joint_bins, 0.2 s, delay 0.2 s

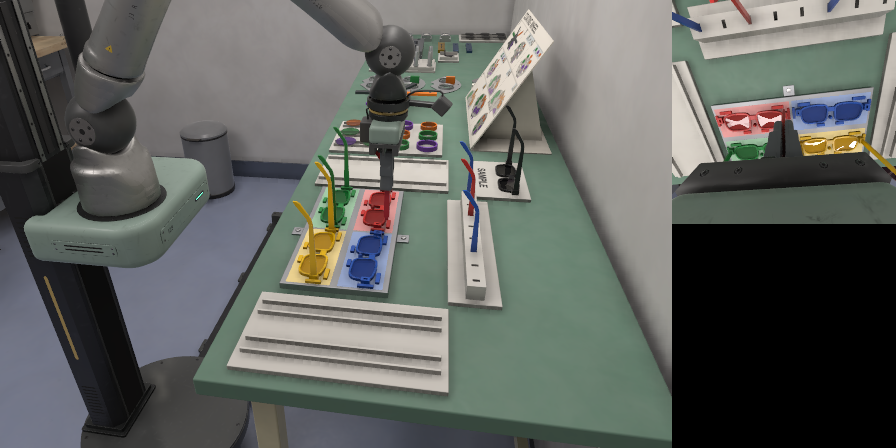R joints 3 27 8 102 -4 51 8, 550 24 110, 0 0 -100, -3 -100 0, 3. Torso joints 481. Camera 622 -803 522, -17 84 -51, 98 18 -3

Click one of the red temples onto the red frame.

128 127 128 132 128 125 128 0 128
